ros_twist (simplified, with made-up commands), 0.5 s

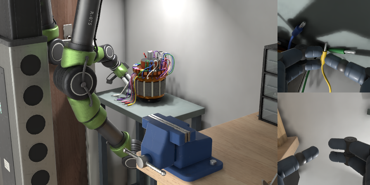R 391 -283 -2, 100 7 0, -7 100 1, 14, tips 0 -16 130, 12 15 131, -12 15 131. L 548 282 12, 42 -54 -73, 61 76 -22, 3, tips 0 10 130, 12 -10 131, -12 -10 131. Base. Camera -619 -1354 672, 55 77 -32, 81 -59 -1

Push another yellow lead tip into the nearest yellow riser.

right_twist: {linear: {x: 0.000, y: 0.000, z: 0.000}, angular: {x: 0.00, y: 0.00, z: 0.00}}
right_gripper: {position: 0.014}
right_thumb: {thumb_x: 0.000, thumb_y: 0.000, thumb_z: 0.000}
right_index: {index_x: 0.000, index_y: 0.000, index_z: 0.000}
right_middle: {middle_x: 0.000, middle_y: 0.000, middle_z: 0.000}
left_twist: {linear: {x: 0.001, y: 0.005, z: 0.010}, angular: {x: 0.00, y: 0.00, z: 0.00}}
left_gripper: {position: 0.000}
left_thumb: {thumb_x: 0.000, thumb_y: -0.018, thumb_z: -0.014}
left_index: {index_x: 0.000, index_y: 0.016, index_z: -0.009}
left_middle: {middle_x: 0.000, middle_y: 0.016, middle_z: -0.009}
cmd_vel: {linear: {x: 0.000, y: 0.000}, angular: {z: 0.000}}
